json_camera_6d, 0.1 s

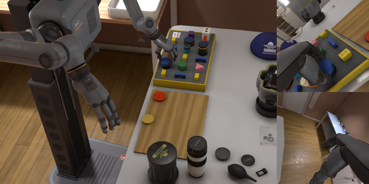R -108 63 1280, 7 72 69, 64 50 -59, 96, tips 17 -13 122, 29 106 123, 6 107 125, -18 107 121. L 144 -169 2235, 7 72 69, -93 -20 30, 42, tips 16 -18 123, 26 -76 125, 6 -77 124, -13 -40 63. Base. Camera 1517, -7 -72 -69
{"right": {"position": [-0.108, 0.063, 1.280], "rotation": [0.768, -0.478, 0.426, 0.637, 0.501, -0.586], "gripper": 0.096, "thumb": [0.017, -0.013, 0.122], "index": [0.029, 0.106, 0.123], "middle": [0.006, 0.107, 0.125], "ring": [-0.018, 0.107, 0.121]}, "left": {"position": [0.144, -0.169, 2.235], "rotation": [-0.351, 0.662, -0.663, -0.934, -0.197, 0.298], "gripper": 0.042, "thumb": [0.016, -0.018, 0.123], "index": [0.026, -0.076, 0.125], "middle": [0.006, -0.077, 0.124], "ring": [-0.013, -0.040, 0.063]}, "base": [0.000, 0.000, 0.000]}

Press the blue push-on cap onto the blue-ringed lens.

{"right": {"position": [-0.109, 0.064, 1.280], "rotation": [0.768, -0.478, 0.426, 0.637, 0.501, -0.586], "gripper": 0.096, "thumb": [0.017, -0.013, 0.122], "index": [0.029, 0.106, 0.124], "middle": [0.006, 0.107, 0.125], "ring": [-0.018, 0.107, 0.121]}, "left": {"position": [0.144, -0.173, 2.232], "rotation": [-0.351, 0.662, -0.662, -0.934, -0.196, 0.299], "gripper": 0.027, "thumb": [0.020, -0.052, 0.113], "index": [0.024, -0.057, 0.121], "middle": [0.006, -0.057, 0.119], "ring": [-0.013, -0.040, 0.060]}, "base": [0.000, 0.000, 0.000]}
